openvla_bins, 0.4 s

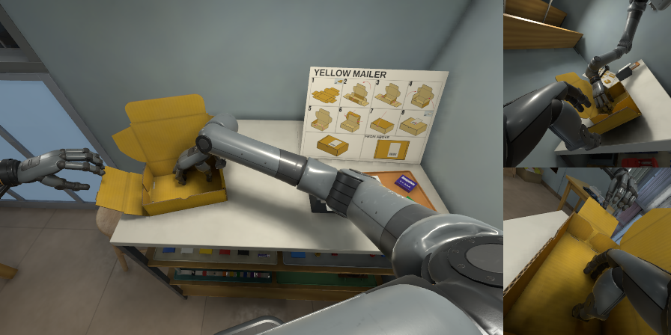R -183 38 720, -1 64 77, -100 3 -4, 64, tips 16 5 123, 27 85 125, 6 85 124, -16 86 121. L -432 28 594, 55 32 77, -72 64 25, 55, tips 17 -11 123, 27 -82 125, 6 -83 125, -16 -83 121. Base. Head -17 50. Camera 593, 0 -64 -76

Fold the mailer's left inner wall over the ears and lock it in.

128 128 128 128 128 128 160 128 128 128 128 128 128 128 128 128 128 128 128 95 152 147 131 129 121 146 128 128 128 128 128 128 128 128 128 128 128 128 128 128 128 128 128
